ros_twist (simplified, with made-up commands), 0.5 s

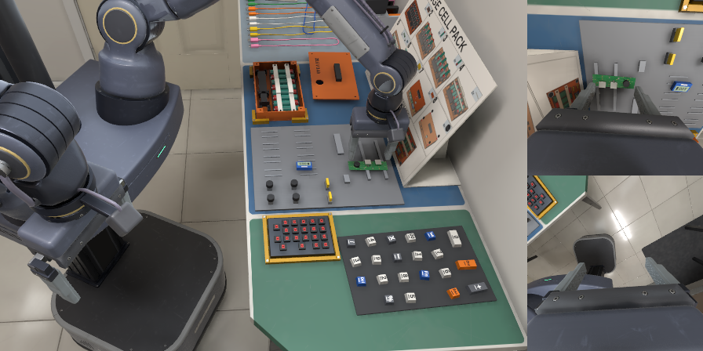R 327 -263 277, 0 0 -100, 0 -100 0, 110. L 592 268 54, 0 0 -100, -92 -40 0, 72. Base. Camera 629 -432 777, -25 58 -77, 92 40 1

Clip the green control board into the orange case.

right_twist: {linear: {x: 0.001, y: 0.000, z: 0.000}, angular: {x: 0.00, y: 0.00, z: 0.00}}
right_gripper: {position: 0.110}
left_twist: {linear: {x: 0.004, y: 0.002, z: -0.044}, angular: {x: 0.00, y: 0.00, z: 0.00}}
left_gripper: {position: 0.072}
cmd_vel: {linear: {x: 0.000, y: 0.000}, angular: {z: 0.000}}
